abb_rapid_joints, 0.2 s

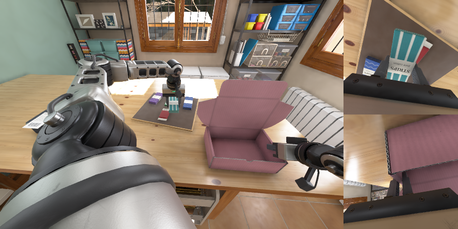R joints 93 7 -115 74 -100 23 -154, 570 106 65, 43 57 -71, -80 60 0, 9. L joints 112 87 -118 92 -96 80 -116, 387 537 84, 7 11 -99, -85 53 0, 51. Torso joints 484. Base. Head 58 38. Camera 86 73 449, 42 67 -62, 85 -53 0
T_ROB_R: MoveAbsJ [92.7,7.4,-115.5,74.2,-100.0,23.4,-153.6], vmax, fine, tool0;
T_ROB_R: g_MoveTo 8.9;
T_ROB_L: MoveAbsJ [111.7,87.0,-117.7,92.3,-96.1,80.4,-115.7], vmax, fine, tool0;
T_ROB_L: g_MoveTo 51.1;
Set_torso [483.7];
Set_base [0.0,0.0,0.0];
Set_head [58.0,38.1];

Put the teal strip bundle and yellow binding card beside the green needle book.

T_ROB_R: MoveAbsJ [92.8,7.3,-115.5,74.1,-100.0,23.5,-153.5], vmax, fine, tool0;
T_ROB_R: g_MoveTo 0.0;
T_ROB_L: MoveAbsJ [111.7,89.4,-115.1,84.2,-95.3,81.6,-129.8], vmax, fine, tool0;
T_ROB_L: g_MoveTo 41.7;
Set_base [-0.2,0.0,0.0];
